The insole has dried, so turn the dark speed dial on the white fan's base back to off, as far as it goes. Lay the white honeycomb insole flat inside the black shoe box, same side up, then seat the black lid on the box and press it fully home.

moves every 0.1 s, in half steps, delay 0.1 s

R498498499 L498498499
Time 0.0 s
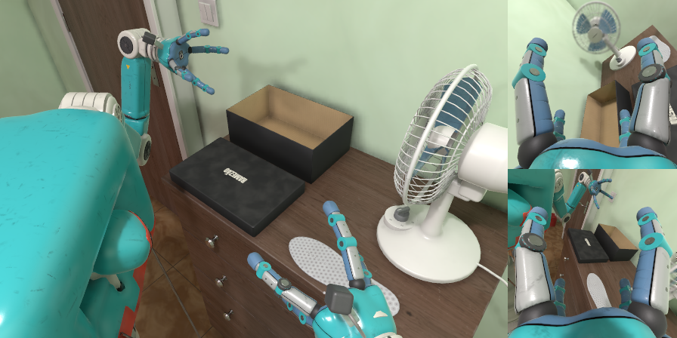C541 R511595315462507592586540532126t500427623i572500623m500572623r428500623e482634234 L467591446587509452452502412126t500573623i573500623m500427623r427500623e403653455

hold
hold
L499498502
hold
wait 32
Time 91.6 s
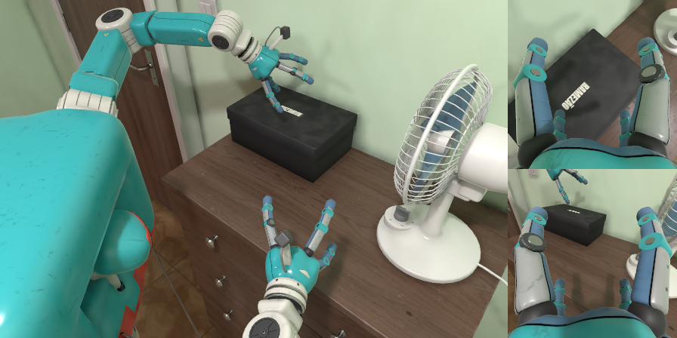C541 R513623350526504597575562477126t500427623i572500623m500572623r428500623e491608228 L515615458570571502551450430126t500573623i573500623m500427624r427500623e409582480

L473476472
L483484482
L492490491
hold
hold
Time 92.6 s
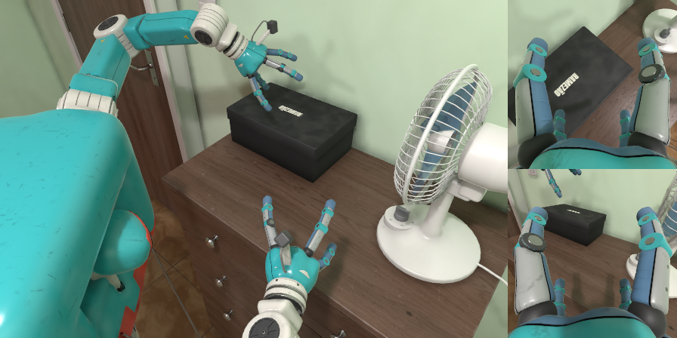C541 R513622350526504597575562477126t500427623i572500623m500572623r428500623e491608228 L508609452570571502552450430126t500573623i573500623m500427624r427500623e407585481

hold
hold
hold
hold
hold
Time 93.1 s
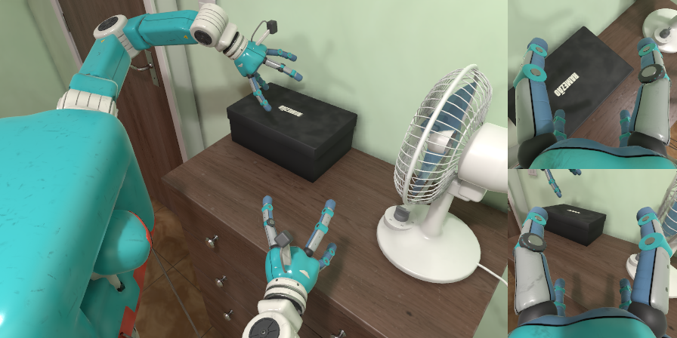C541 R513622350526504597575562477126t500427623i572500623m500572623r428500623e491608228 L508609452570571502552450430126t500573623i573500623m500427624r427500623e407585481

hold
hold
hold
hold
hold
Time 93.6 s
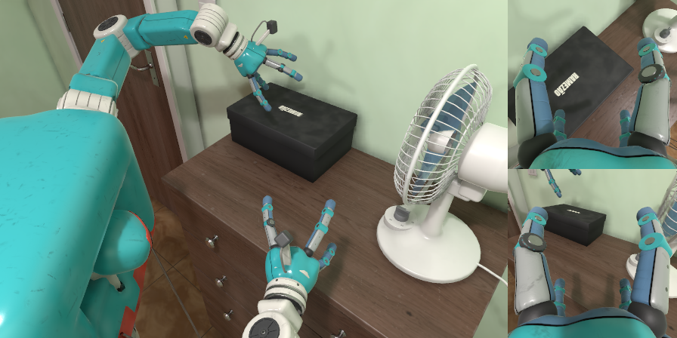C541 R513622350526504597575562477126t500427623i572500623m500572623r428500623e491608228 L508609452570571502552450430126t500573623i573500623m500427624r427500623e407585481

done
